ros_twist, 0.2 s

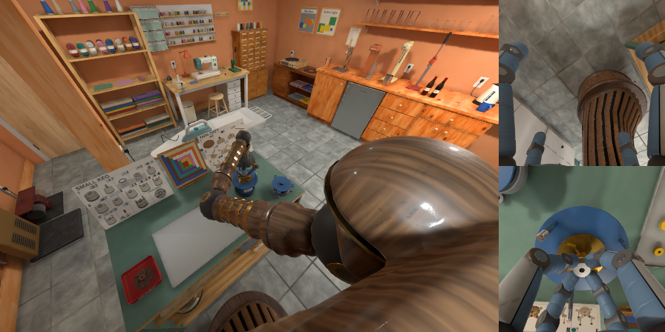R 702 -447 975, 0 0 -100, 61 79 0, 21, tips 0 -20 178, 20 0 178, 0 20 178, -20 0 178. L 50 563 867, 0 0 -100, 97 23 0, 195, tips 0 110 179, 110 0 179, 0 -110 179, -110 0 179. Base. Head -36 46. Camera 99 -46 1790, 56 -41 -72, -59 -81 0

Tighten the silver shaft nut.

right_twist: {linear: {x: 0.000, y: 0.000, z: 0.000}, angular: {x: -0.01, y: 0.00, z: -1.92}}
right_gripper: {position: 0.006}
right_thumb: {thumb_x: 0.000, thumb_y: 0.000, thumb_z: 0.000}
right_index: {index_x: 0.004, index_y: 0.005, index_z: 0.000}
right_middle: {middle_x: 0.000, middle_y: 0.000, middle_z: 0.000}
right_ring: {ring_x: 0.000, ring_y: 0.000, ring_z: 0.000}
left_twist: {linear: {x: 0.000, y: 0.000, z: 0.000}, angular: {x: 0.00, y: 0.00, z: 0.00}}
left_gripper: {position: 0.195}
left_thumb: {thumb_x: 0.000, thumb_y: 0.000, thumb_z: 0.000}
left_index: {index_x: 0.000, index_y: 0.000, index_z: 0.000}
left_middle: {middle_x: 0.000, middle_y: 0.000, middle_z: 0.000}
left_ring: {ring_x: 0.000, ring_y: 0.000, ring_z: 0.000}
cmd_vel: {linear: {x: 0.000, y: 0.000}, angular: {z: 0.00}}
head: {pan: 0.00, tilt: 0.00}
